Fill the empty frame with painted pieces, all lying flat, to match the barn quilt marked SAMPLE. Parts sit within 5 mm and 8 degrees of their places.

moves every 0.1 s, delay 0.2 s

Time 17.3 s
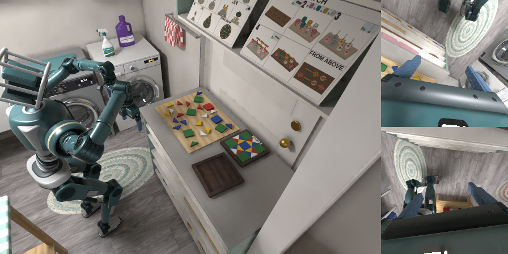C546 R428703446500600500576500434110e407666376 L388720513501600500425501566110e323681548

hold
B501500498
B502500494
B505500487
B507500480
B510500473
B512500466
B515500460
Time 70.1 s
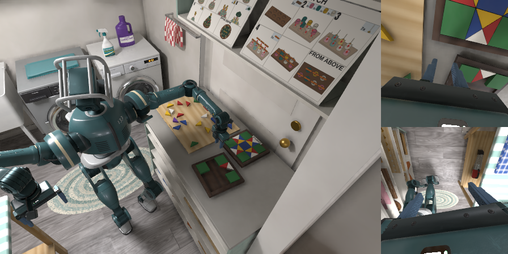C546 R372703334500600500429500429110e303666359 L542766466501600499549498413036e497707528

L488500553500497500500
L488500553500497500500
Re499500500 L489500553500497500500e466502527
L489500553500497501500
L489501553500497501500
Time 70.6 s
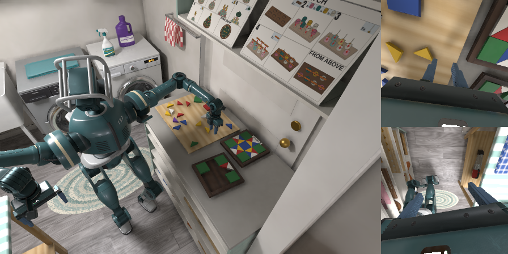C546 R372703334500600500429500429110e303666359 L536766494501600499554499416036e481706546

L488502553501496500500
L488503552501496500500e469500516
L489506547501497500500e473501513
L491509541500497500500e479501509
L494509530500497500500e486500506
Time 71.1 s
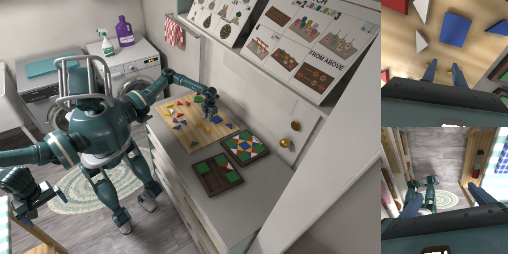C546 R372703334500600500429500429110e303666359 L530766522501600499559499420036e463706557

L496507520e491502502
L498504510
L500501503500499500500
hold
hold
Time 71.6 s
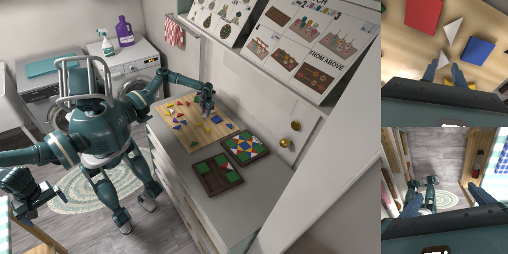C546 R372703334500600500429500429110e303666359 L527770537500600499562499422036e455707560

L500504499501500500500
L500507499
L500509499
L500509500
L500506500
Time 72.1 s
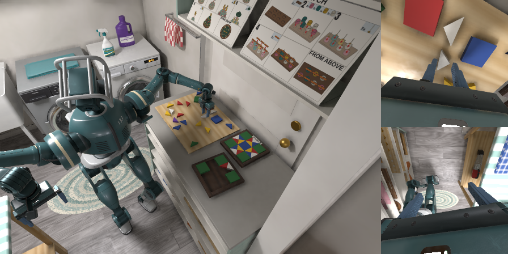C546 R372703334500600500429500429110e303666359 L527772537500600500563500422036e456707560

hold
L500501500
L500500500500500500491
hold
L500500500
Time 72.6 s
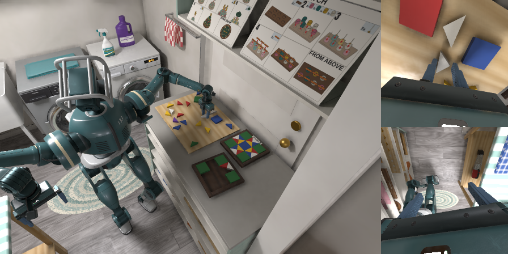C546 R372703334500600500429500429110e303666359 L527774536500600500563500422036e456707559

hold
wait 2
L500492500
L500484499
L500482490500501500500
L500484479500502500500
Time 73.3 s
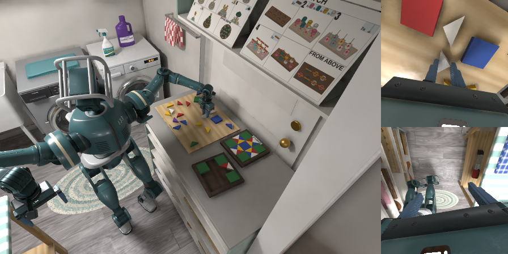C546 R372703334500600499429499429110e303666359 L527772536500600500563500422029e456706560

L501487465500503501500e513501496
L502489455500503501500e519502493
L502493447500504500500e525502490
L502497445500504500500
L502500445500504500500
